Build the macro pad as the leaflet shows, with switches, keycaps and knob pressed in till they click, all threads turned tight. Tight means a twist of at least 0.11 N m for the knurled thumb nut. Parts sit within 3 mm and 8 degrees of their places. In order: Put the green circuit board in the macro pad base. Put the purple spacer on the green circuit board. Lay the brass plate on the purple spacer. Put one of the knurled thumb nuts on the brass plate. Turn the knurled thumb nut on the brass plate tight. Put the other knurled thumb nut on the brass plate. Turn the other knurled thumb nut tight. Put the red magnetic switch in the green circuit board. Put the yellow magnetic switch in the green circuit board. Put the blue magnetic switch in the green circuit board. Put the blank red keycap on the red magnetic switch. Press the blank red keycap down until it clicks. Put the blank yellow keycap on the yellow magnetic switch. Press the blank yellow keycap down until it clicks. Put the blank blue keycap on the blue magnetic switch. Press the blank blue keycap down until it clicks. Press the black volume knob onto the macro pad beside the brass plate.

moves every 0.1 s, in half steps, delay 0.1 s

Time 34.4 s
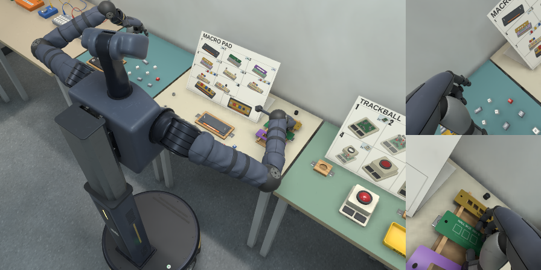C552 R584810496500600500562500579023t516520606i517573607m506543569r491541561l478540556e551754398 L417748582500600500428500430072t515512623i515395624m506456575r490460566l478461560e330724533

R500474500e508484496
R500480500m500500499r499501499l501500499
hold
hold
hold
R498502499
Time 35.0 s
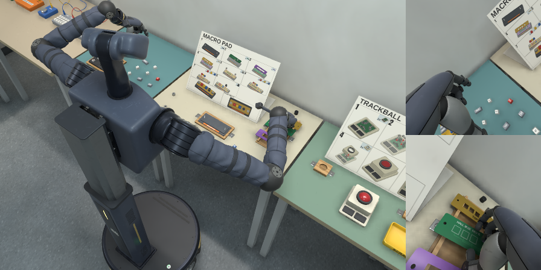C552 R584806496500600500561500579023t516520606i516573608m506544568r490541560l479540555e552752397 L417748582500600500428500430072t515512623i515395624m506456575r490460566l478461560e330724533

R498506499
R500510500
R500512500
R500512500
R500510500
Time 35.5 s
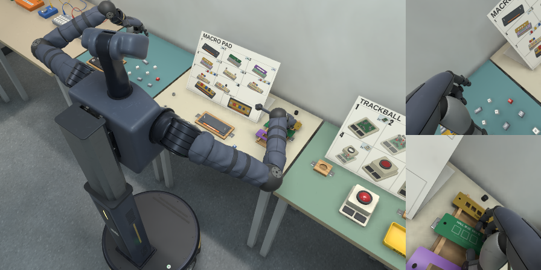C552 R583808496500600500561500579023t516520606i516573608m506544568r490541560l479540555e552752398 L417748582500600500428500430072t515512623i515395624m506456575r490460566l478461560e330724533

R500510500
R500512500
R500510500
hold
hold
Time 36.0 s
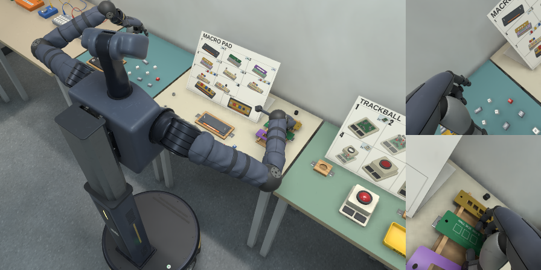C552 R584810496500600500561500579023t516520607i516573608m506544568r490541560l479540555e551753398 L417748582500600500428500430072t515512623i515395624m506456575r490460566l478461560e330724533

Rt500502499i501497499
R500500500t500501500i500499500
R500498500t500499500i500501500
R500494500t499498500i499502500
R500484500t499496500i500504500
R500476500t499495501i499505501m500500501r500500501l500500501
R500474500m500500504r500500502l500500502
R501476498t500498501m500500505
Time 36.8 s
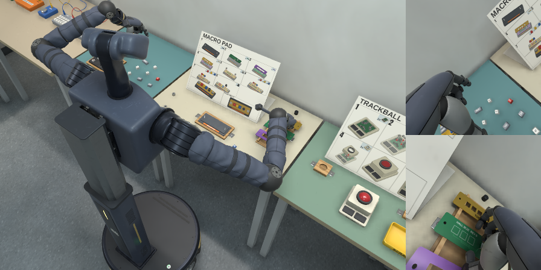C552 R583807496500600500561500579029t515516607i516577608m506543568r490541560l479540555e552752398 L417748582500600500428500430072t515512623i515395624m506456575r490460566l478461560e330724533

R501486498m500500504r500500502l500500502
Rm500500503r500500502l500500502
Rr500500502
Rr500500502
Rl500499501
Rr500499501
Rr500499501
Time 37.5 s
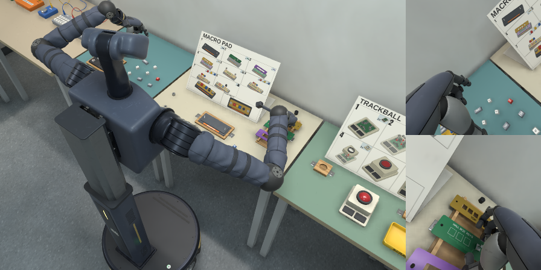C552 R584804496500600500561500579032t515514608i516579609m506543574r490541565l478539559e552751397 L417748582500600500428500430072t515512623i515395624m506456575r490460566l478461560e330724533

Rl501500501
R499510502500502500500
R499526502500504500500
R500534500500504500500
R503532500
R500522500
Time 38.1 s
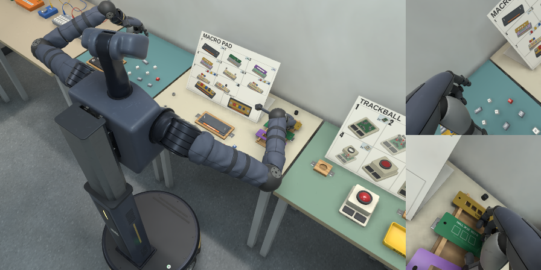C552 R584810496500600500563500577032t515514608i516579609m506543574r490540566l479539560e551753398 L417748582500600500428500430072t515512623i515395624m506456575r490460566l478461560e330724533

hold
hold
hold
Rt502503499i501498499
Rt502505499i501495499
hold
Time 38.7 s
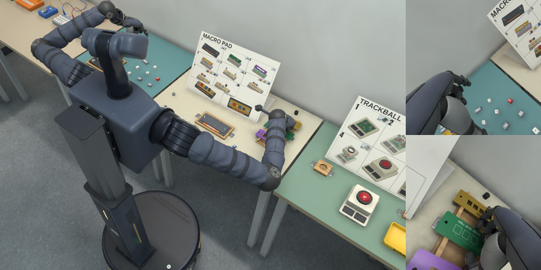C552 R584811496499600500563501577030t515516607i516578608m506543574r490540566l479539560e551754399 L417748582500600500428500430072t515512623i515395624m506456575r490460566l478461560e330724533

Rt501505499i500495499
Rt501505500i500495500
Rt501500500i500499500
R501508498t500503500i500497499m500500499r500500499l500500499
Ri501496498m500500497r500500497l500500497
Rt500505499
R500506497m500500497r500500497
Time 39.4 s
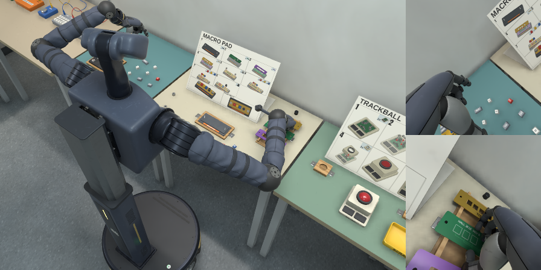C552 R584811496500600500563500577024t516519607i517573607m506543573r490540565l479539558e551754399 L417748582500600500428500430072t515512623i515395624m506456575r490460566l478461560e330724533

R501504498m500500497r500501498l500501498
R501498498r500501498
R501488498
R500480500
R500476500
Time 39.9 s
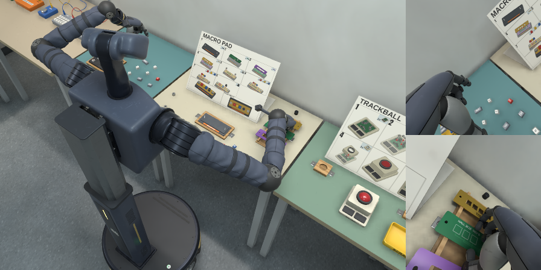C552 R584809496500600500563500577023t516520607i517573607m506543569r490541561l478540555e551753398 L417748582500600500428500430072t515512623i515395624m506456575r490460566l478461560e330724533

R500482500
hold
R500498500
hold
hold
R498474496
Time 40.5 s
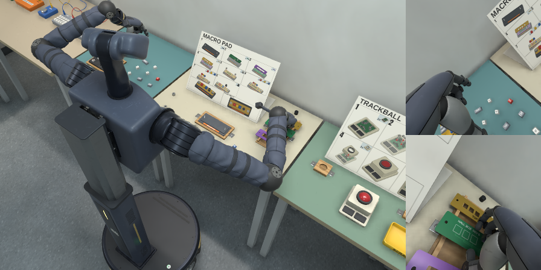C552 R584806496500600500563500577023t516520607i517573607m506543569r490541561l478540555e552753398 L417748582500600500428500430072t515512623i515395624m506456575r490460566l478461560e330724533

R494454491
R480458470
R462474447
R450486436
R441496439
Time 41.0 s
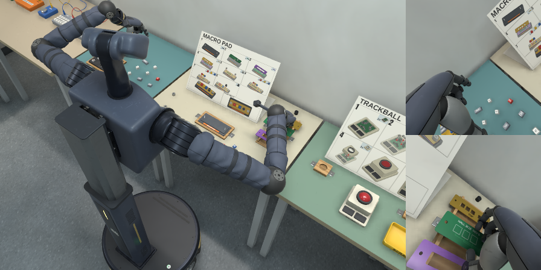C552 R578798488500600500563500577023t516520607i517573607m506543569r490541561l478540555e552745386 L417748582500600500428500430072t515512623i515395624m506456575r490460566l478461560e330724533

R429502468e497476463
R418502500e497504498
R405500527499498502500
R396500543
R393500548
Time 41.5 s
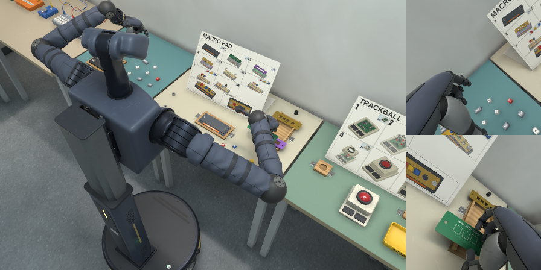C552 R558798484500600500563500578023t516520607i517573607m506543569r490541561l478540555e551746384 L417748582500600500428500430072t515512623i515395624m506456575r490460566l478461560e330724533

R390500548500498500500
R390500548
R393500548e472558586
R397500546e468550588
R405500542e464546583
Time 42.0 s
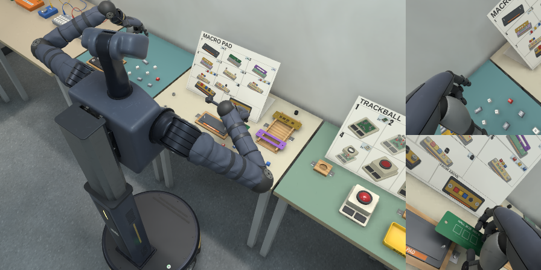C552 R529798497500600500562500578023t516520607i517573607m506543569r490541561l478540555e545764404 L417748582500600500428500430072t515512623i515395624m506456575r490460566l478461560e330724533

R421510534e463538567
R439520525
R465532514500498500500
R486538505
R497524500
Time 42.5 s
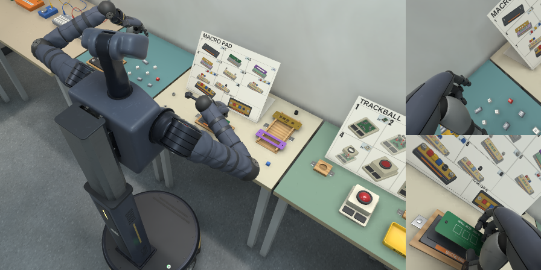C552 R509802506500600500562500579023t516520607i517573607m506543569r490541561l478540555e536773419 L417748582500600500428500430072t515512623i515395624m506456575r490460566l478461560e330724533

hold
hold
R500500500
hold
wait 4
R501504498
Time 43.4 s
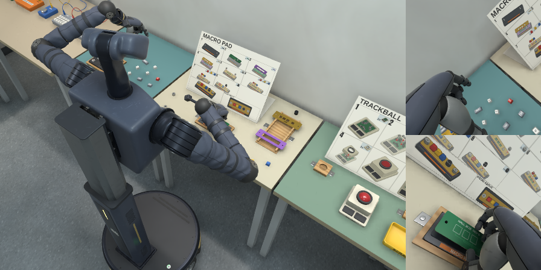C552 R509805506500600500562500579023t516520607i517573607m506543569r490541561l478540555e536774418 L417748582500600500428500430072t515512623i515395624m506456575r490460566l478461560e330724533

R500510497498502499500
R500510497
R500508500
R502508501
hold
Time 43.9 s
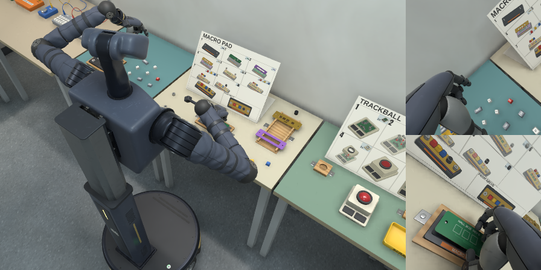C552 R509807506500600499562500578023t516520607i517573607m506543569r490541561l478540555e535775418 L417748582500600500428500430072t515512623i515395624m506456575r490460566l478461560e330724533

R500502500
R501502498t501503499i500497500
hold
R498502499
hold
